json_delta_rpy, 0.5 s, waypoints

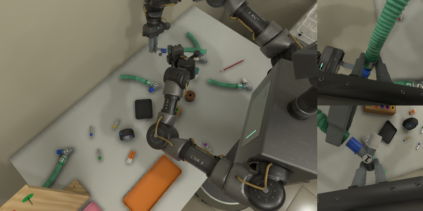R 633 -232 206, -13 46 -88, 24 87 42, 19. L 551 -255 207, 58 -67 -47, -24 41 -88, 25. Base. Camera 339 402 1076, 16 -38 -91, -93 -37 -1

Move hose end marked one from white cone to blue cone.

{"right": {"position": {"x": 0.8, "y": 0.2, "z": -0.5}, "rotation": {"roll": 0.0, "pitch": -0.1, "yaw": 0.1}, "grip": 0.00}, "left": {"position": {"x": 4.1, "y": 2.3, "z": 0.9}, "rotation": {"roll": -0.5, "pitch": 1.7, "yaw": 0.5}, "grip": 0.00}, "base": {"forward": 0.1, "left": 0.0, "turn_left": 0.0}}
